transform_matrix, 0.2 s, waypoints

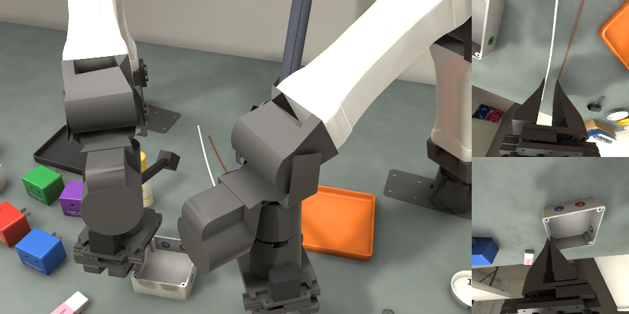R 382 -72 29, 24 6 -97, -22 98 0, 1. L 353 101 33, 9 10 -99, -58 81 3, 20. Camera 696 216 563, -69 -31 -65, -40 91 -1
right matrix: -0.946 -0.220 0.239 0.382 -0.213 0.976 0.056 -0.072 -0.246 0.002 -0.969 0.029; gripper: 0.001
left matrix: -0.808 -0.582 0.091 0.353 -0.574 0.813 0.101 0.101 -0.132 0.030 -0.991 0.033; gripper: 0.020

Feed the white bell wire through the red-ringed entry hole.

right matrix: -0.946 -0.219 0.240 0.382 -0.212 0.976 0.055 -0.072 -0.246 0.002 -0.969 0.029; gripper: 0.000
left matrix: -0.806 -0.586 0.084 0.349 -0.577 0.810 0.105 0.101 -0.130 0.036 -0.991 0.017; gripper: 0.021
